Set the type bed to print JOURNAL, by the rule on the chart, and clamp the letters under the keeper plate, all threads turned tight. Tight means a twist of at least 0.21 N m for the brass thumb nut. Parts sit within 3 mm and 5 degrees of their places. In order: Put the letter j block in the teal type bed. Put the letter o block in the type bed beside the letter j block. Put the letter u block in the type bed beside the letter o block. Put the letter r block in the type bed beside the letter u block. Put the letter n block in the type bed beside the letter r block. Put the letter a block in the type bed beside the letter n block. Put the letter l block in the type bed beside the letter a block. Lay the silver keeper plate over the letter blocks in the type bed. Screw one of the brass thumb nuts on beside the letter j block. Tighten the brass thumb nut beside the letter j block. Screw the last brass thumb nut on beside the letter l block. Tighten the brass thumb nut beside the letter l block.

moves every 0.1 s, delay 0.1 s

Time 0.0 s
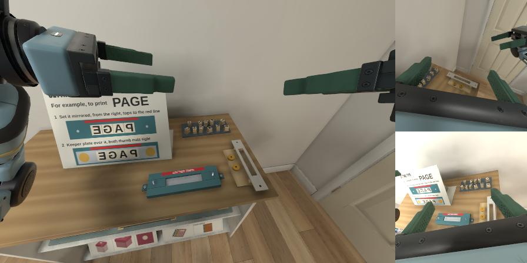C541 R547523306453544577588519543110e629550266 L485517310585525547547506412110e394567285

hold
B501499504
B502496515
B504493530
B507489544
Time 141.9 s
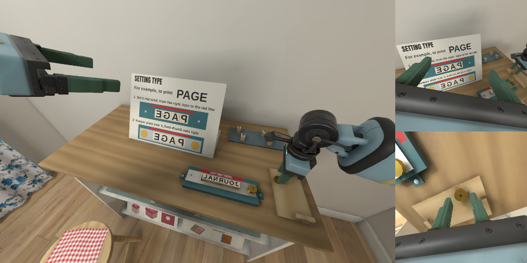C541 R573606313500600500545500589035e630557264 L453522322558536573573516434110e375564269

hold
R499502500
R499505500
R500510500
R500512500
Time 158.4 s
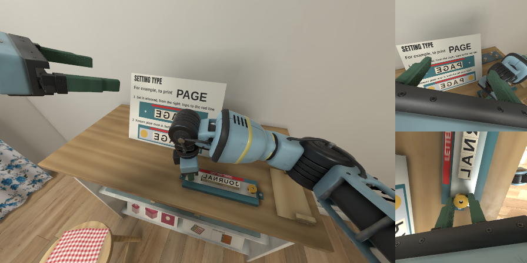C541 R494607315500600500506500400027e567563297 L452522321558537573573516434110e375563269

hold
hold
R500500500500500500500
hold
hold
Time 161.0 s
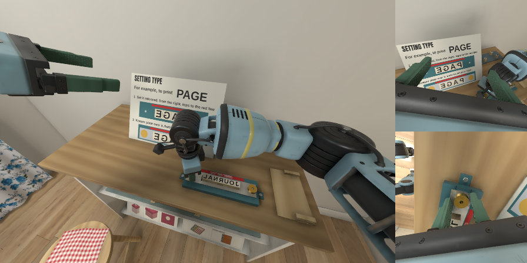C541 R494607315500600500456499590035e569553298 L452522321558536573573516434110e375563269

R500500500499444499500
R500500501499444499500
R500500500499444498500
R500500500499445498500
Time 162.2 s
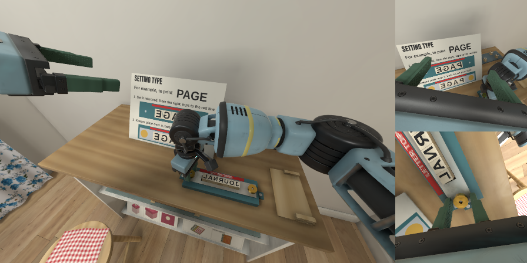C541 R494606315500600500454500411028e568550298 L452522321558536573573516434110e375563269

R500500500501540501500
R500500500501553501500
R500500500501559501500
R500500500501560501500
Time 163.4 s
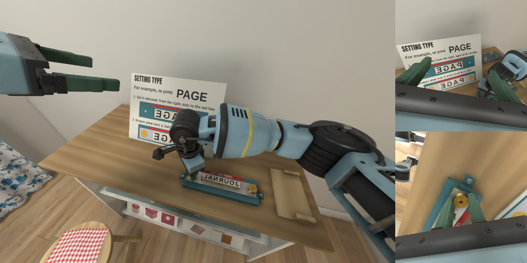C541 R494606315500600500463500593027e568553298 L452522321558537573573516434110e375563269

R499500500502560501500
R499500500502560501500
R499500500502559502500
R499500500502559502500
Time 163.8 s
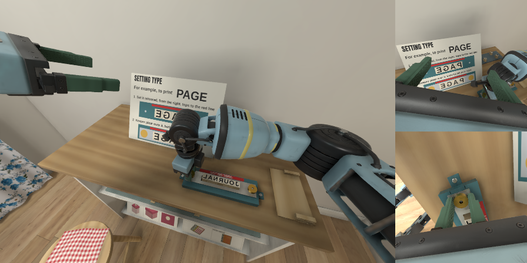C541 R494607315500600500549500587027e568555298 L452522321558537573573516434110e375563269

R499500500502559501500
R499500500501559501500
R499500500501560501500
R499500500501560502500e501504499
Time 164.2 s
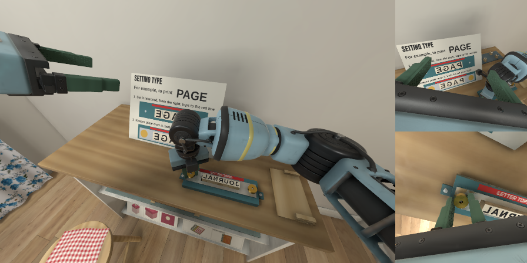C541 R494607315500600500598500518027e568558298 L452522321558536573573516434110e375563269

R499500500502559502500
R499500500502559502500
R499499500501559501500
R499500500501557502500
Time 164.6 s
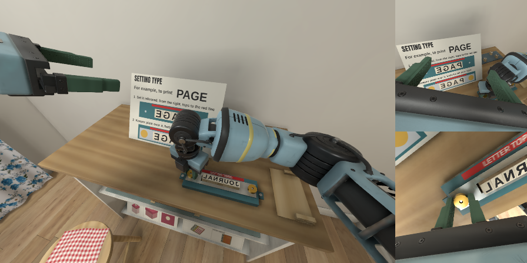C541 R494607315500600500576500435027e568561297 L453522321558536573573516434110e375563269

R498499500501547502500
R499499500501535501500
R499499500501519500500
hold
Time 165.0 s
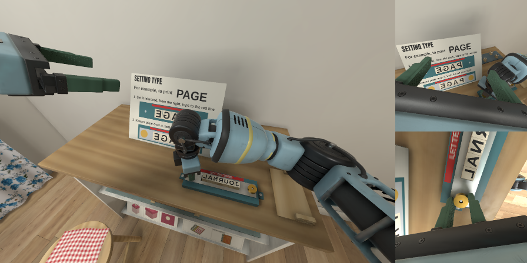C541 R494607315500600500516500401027e567564297 L452522321558537573573516434110e375563269

hold
R499500500500487500510
R499500500499473500508
R499500500499458500500
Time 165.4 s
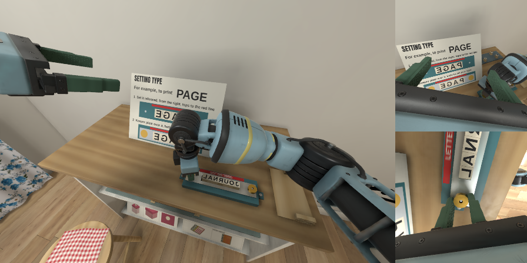C541 R494607315500600500517500402028e567564297 L452522321558537573573516434110e375563269

R500500500499447499500
R501500500499442499500
R501500500499441499500
R501500500499441499500
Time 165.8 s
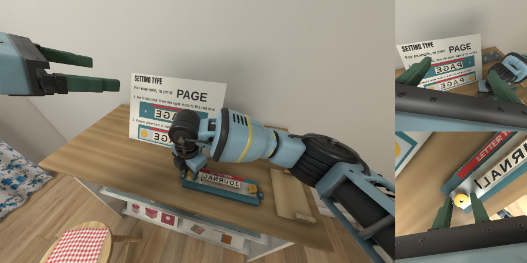C541 R494607315499600500579500438035e568561297 L452522321558536573573516434110e375563269

R500500500499440499500
R500500500499441499500
R500500500499441498500
R500500500499441499500
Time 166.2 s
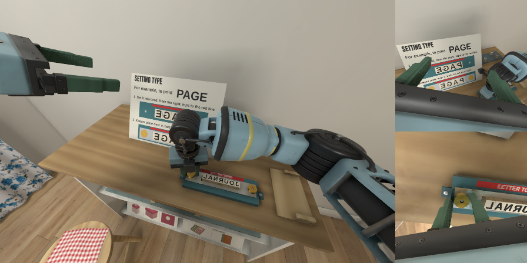C541 R494607315500600500595500532035e568557298 L452522321558536573573516434110e375563269

R500500500499440499500
R501500500499440499500
R500500500499441499500
R500500500499441499500
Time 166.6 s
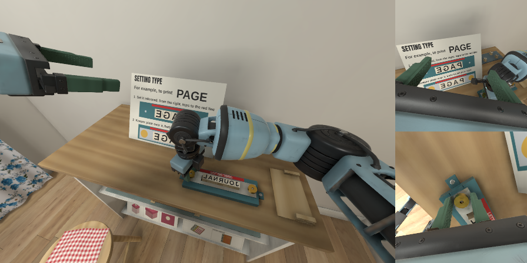C541 R494607315500600500535500594035e568555298 L452522321558536573573516434110e375563269

R500500500499441499500
R501500500498441498500
R500500500498440498500
R500500500499440499500
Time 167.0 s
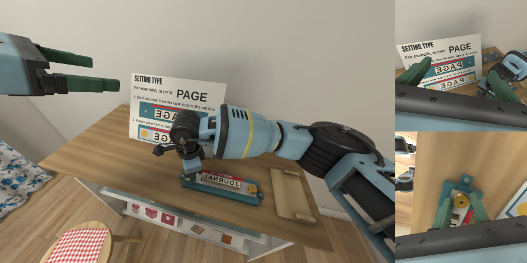C541 R494607315500600500450500586035e568553298 L452522321558536573573516434110e375563269

R500500501499441499500
R500500501499441499500
R500500500498441499500
R501500500498441499500
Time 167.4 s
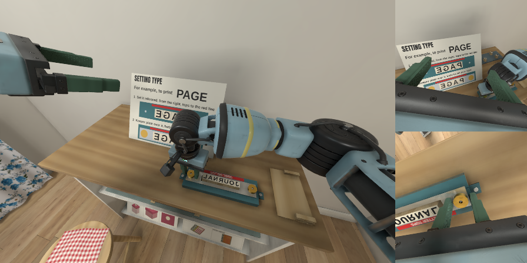C541 R494607315499600500401499515035e569551298 L452522321558536573573516434110e375563269

R500500500499441499500
R500500500499440499500
R500500500499442499500
R500500500499453499500
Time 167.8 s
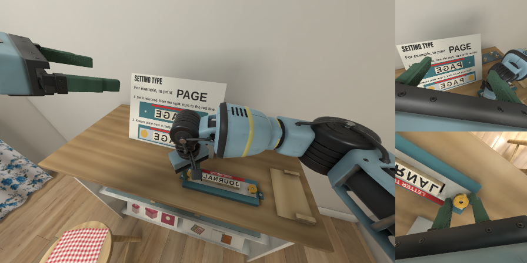C541 R494607315499600500419499442035e569551298 L452522321558536573573516434110e375563269

R500500500500468499489
R500500500500494499500
R500500500500519500500
R500500500501540501500
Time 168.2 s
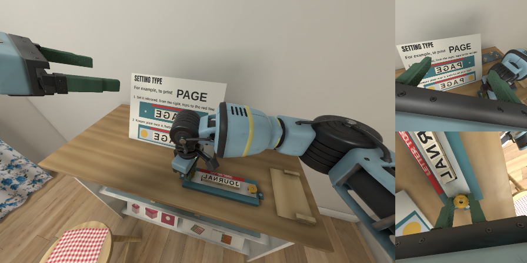C541 R494607315500600500449500414027e568550298 L452522321558536573573516434110e375563269

R500500500502553501495
R500500500501559501500
R500500500501560501500
R500500500501560501500
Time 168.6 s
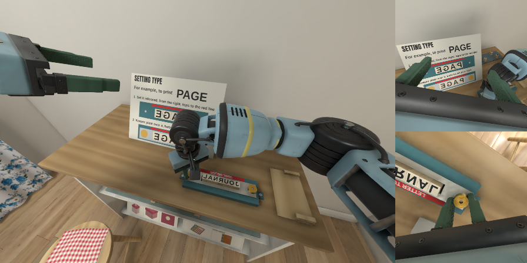C541 R494607315500600500406500465027e568551298 L452522321558536573573516434110e375563269

R500500500502559502500
R500500500502559502500e501500500
R500500500502560502500
R500500500501560501500
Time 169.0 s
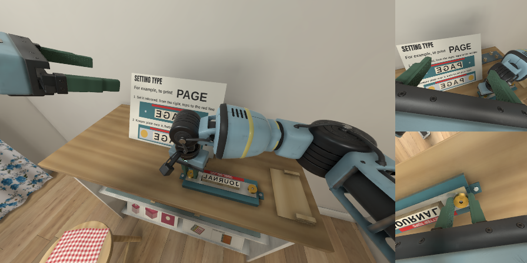C541 R494607315500600500413500550027e569552298 L452522321558536573573516434110e375563269

R500500500501559501500
R499500500502559501500
R499500500502559502500
R499500500502559502500
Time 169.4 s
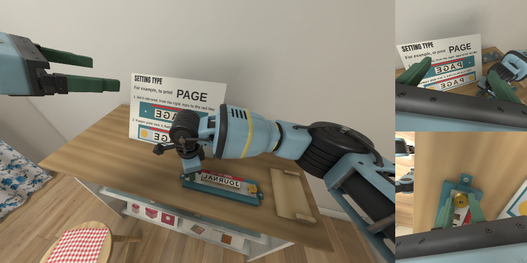C541 R494607315500600500484500599027e568554298 L453522321558536573573516434110e375563269

R499500500502560501500
R499500500502560501500
R499500500502559501500
R499500500502559501500e500502500
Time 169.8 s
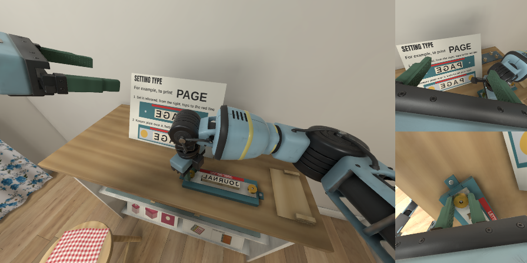C541 R494607315500600500575500567027e568557298 L452522321558537573573516434110e375563269

R499500500501559501500
R499500500501559501500
R499500500502560502500
R499500500502560502500
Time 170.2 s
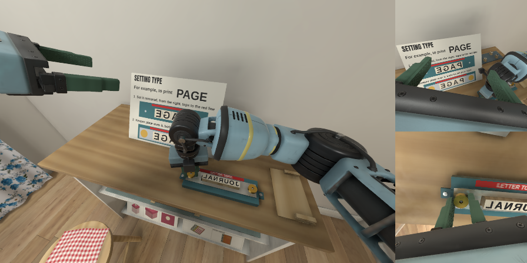C541 R494607315500600500600500496027e568558298 L452522321558536573573516434110e375563270

R499500500501559502500
R499500500501559502500
R499500500502557502500
R499500500501547501500
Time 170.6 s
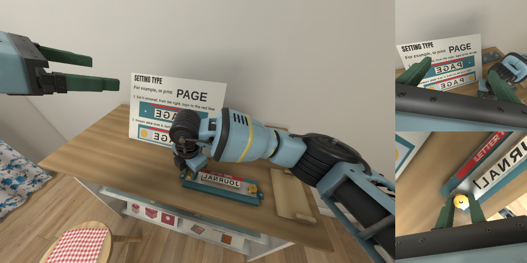C541 R494607315500600500560500420027e568561297 L452522321558536573573516434110e375563270

R498500500501534501500
R499500500501519501500
hold
hold
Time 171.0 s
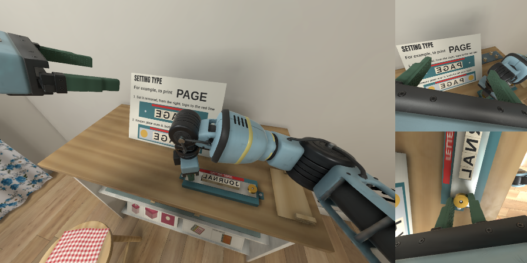C541 R494607315500600500511500401027e567564297 L452522321558537573573516434110e375563270

hold
R499500500500500500510
R499500500500500500508
hold
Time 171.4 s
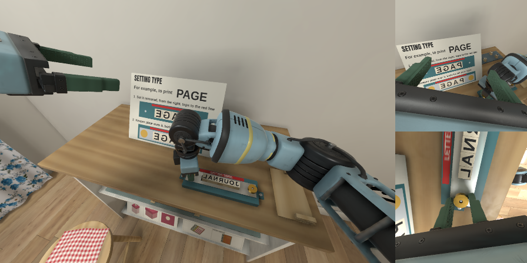C541 R494607315500600500510500401036e567564297 L452522321558537573573516434110e375563270

R500500500
R500500500500493500500
R500500500500483500500
R500500500499469499500
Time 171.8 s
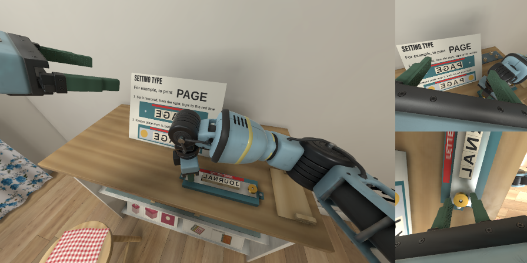C541 R494607315499600500522500402035e567563297 L452522321558536573573516434110e375563270

R500500500499456499500
R500500500499448499500
R501500500499446499500
R500500500499445499500
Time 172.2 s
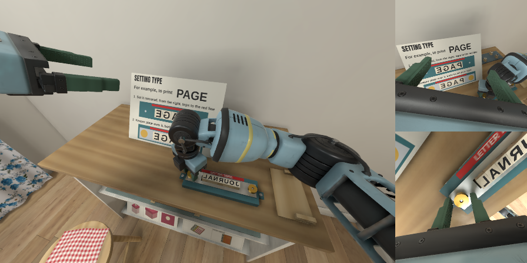C541 R494607315500600500581500441035e568560297 L452522321558536573573516434110e375563270

R500500500499445499500
R500500500499445499500
R501500500499446499500
R501500500499446499500
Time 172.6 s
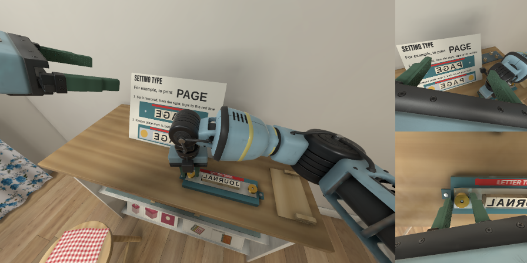C541 R494607315500600500600500509035e568558298 L452522321558536573573516434110e375563270

R500500500499445499500
R500500500499445499500
R500500500499445499500
R500500500499445499500
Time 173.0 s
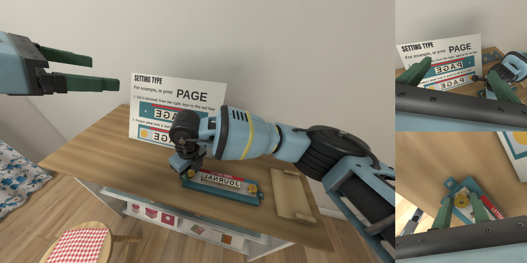C541 R494607315500600500562500579035e568556298 L452522321558536573573516434110e375563270

R500500500499445499500
R500500500499446499500
R501500500499446499500
R501500500499445499500
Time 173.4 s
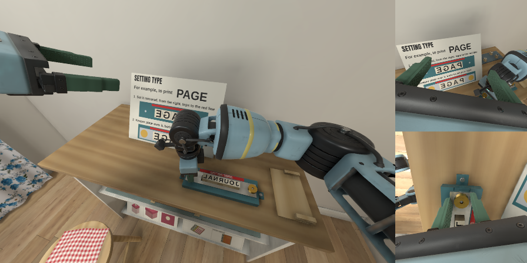C541 R494607315499600501485499599035e569554298 L452522321558536573573516434110e375563270

R500500500499445499500
R499500500499445498500
R500500501499445498500
R500500500498446499500
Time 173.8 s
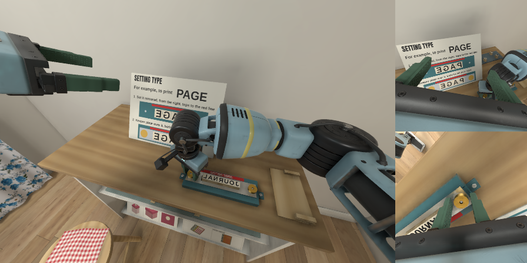C541 R494607315500600501417499556035e569552298 L452522321558536573573516434110e375563270

R501500500498446499500
R500500500499451499500
R500500500499462499500
R500500500500476499486
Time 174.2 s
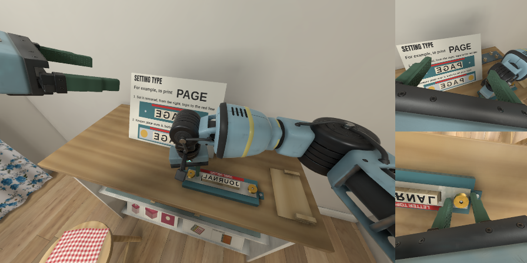C541 R494607315500600500401500485035e569551298 L452522321558536573573516434110e375563270

R500500500500490500500
hold
R500500500
R500500500500507500500
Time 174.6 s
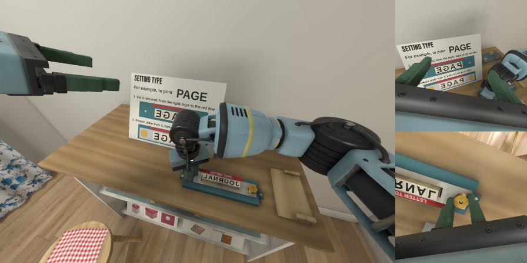C541 R494607315500600500404500470027e569551298 L452522321558536573573516434110e375563270

R500500500500521500493
R500500500501536501504
R500500500501549501500
R500500500501556501500
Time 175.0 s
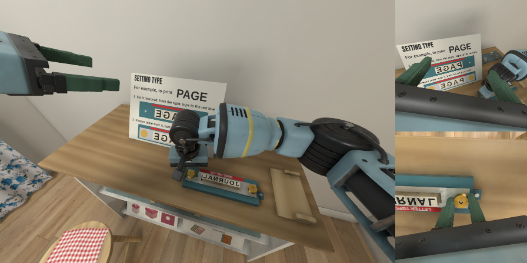C541 R494607315500600500402500519027e568552298 L452522321558536573573516434110e375563270

R500500500502559502500
R500500500502559502500e500500500
R500500500502559502500
R500500500502559501500
